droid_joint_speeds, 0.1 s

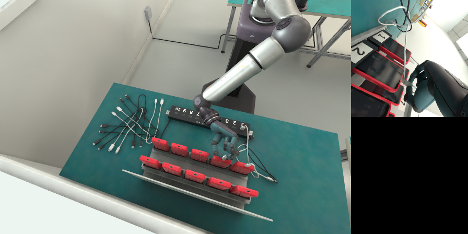R joints -5 82 -44 71 -31 -92 -36, 772 -54 166, 100 7 -5, -7 100 2, 1, tips 17 35 106, 19 56 108, 7 45 63, -10 43 57, -22 42 51. Torso joints 746. Base. Camera 931 -154 754, -42 -18 -89, -29 95 -6

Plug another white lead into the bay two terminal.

[0.00, 0.02, 0.01, -0.01, 0.01, 0.00, -0.01, 1.00, 0.004, 0.011, -0.006, 0.000, 0.000, 0.000, 0.000, 0.000, 0.000, 0.000, 0.000, 0.000, 0.000, 0.000, 0.000, 0.000, 0.000, 0.000, 0.00]
